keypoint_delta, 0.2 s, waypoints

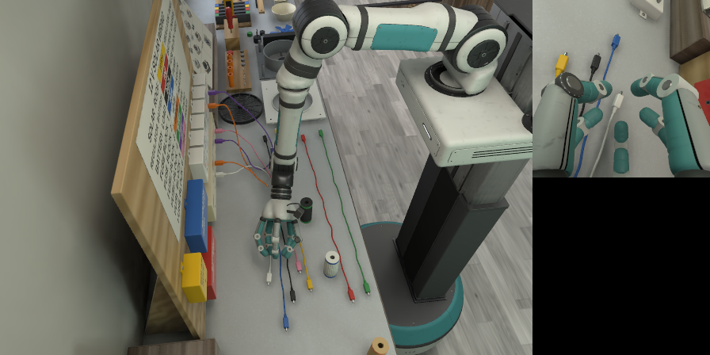R -20 970 550, -11 61 -78, -92 24 32, 46, tips 0 -31 146, 30 -10 146, 18 25 146, -18 25 146, -30 -10 146. Base. Camera 1059, -4 76 65, 100 5 0

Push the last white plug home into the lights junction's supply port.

R498512494513499501503501499t500499500i499500500m500500500r500500500l500500500 B500499500
